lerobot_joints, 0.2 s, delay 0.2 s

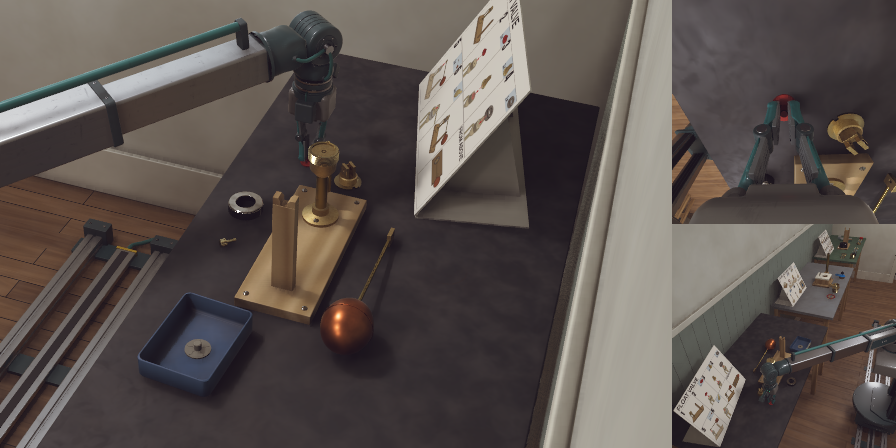R joints -49 95 238 240 0 -95 -40, 658 709 20, 0 0 -100, 100 -1 0, 9. Torso joints 488. Camera 1102 -753 1092, -20 75 -63, 95 30 5
{"j1.pos": -49.4, "j2.pos": 95.5, "j3.pos": 238.0, "j4.pos": 239.9, "j5.pos": -0.1, "j6.pos": -95.4, "j7.pos": -40.3, "grip.pos": 9, "t1.pos": 488.2}

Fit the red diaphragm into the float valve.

{"j1.pos": -49.4, "j2.pos": 96.0, "j3.pos": 238.4, "j4.pos": 240.3, "j5.pos": -0.1, "j6.pos": -96.0, "j7.pos": -40.3, "grip.pos": 8, "t1.pos": 488.3}
